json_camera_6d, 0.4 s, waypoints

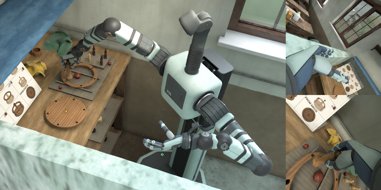R -428 -163 2090, -9 69 72, -96 -26 13, 22, tips 13 21 104, 19 55 105, 4 55 105, -8 36 47. L 41 144 1413, -79 -55 28, 62 -68 39, 81, tips 13 10 103, 18 -89 104, 3 -89 105, -11 -90 102. Base. Camera 1553, 9 -69 -72
{"right": {"position": [-0.428, -0.163, 2.090], "rotation": [-0.277, 0.674, -0.685, -0.956, -0.262, 0.129], "gripper": 0.022, "thumb": [0.013, 0.021, 0.104], "index": [0.019, 0.055, 0.105], "middle": [0.004, 0.055, 0.105], "ring": [-0.008, 0.036, 0.047]}, "left": {"position": [0.041, 0.144, 1.413], "rotation": [0.022, -0.483, -0.875, 0.617, -0.682, 0.392], "gripper": 0.081, "thumb": [0.013, 0.010, 0.103], "index": [0.018, -0.089, 0.104], "middle": [0.003, -0.089, 0.105], "ring": [-0.011, -0.090, 0.102]}, "base": [0.000, 0.000, 0.000]}

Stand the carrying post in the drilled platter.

{"right": {"position": [-0.449, -0.137, 2.040], "rotation": [0.118, 0.727, -0.677, -0.993, 0.106, -0.059], "gripper": 0.007, "thumb": [0.015, 0.041, 0.098], "index": [0.018, 0.044, 0.102], "middle": [0.004, 0.046, 0.102], "ring": [-0.008, 0.035, 0.048]}, "left": {"position": [0.040, 0.144, 1.413], "rotation": [0.023, -0.483, -0.875, 0.617, -0.683, 0.392], "gripper": 0.081, "thumb": [0.013, 0.010, 0.103], "index": [0.018, -0.089, 0.104], "middle": [0.003, -0.089, 0.105], "ring": [-0.011, -0.090, 0.102]}, "base": [0.000, 0.000, 0.000]}
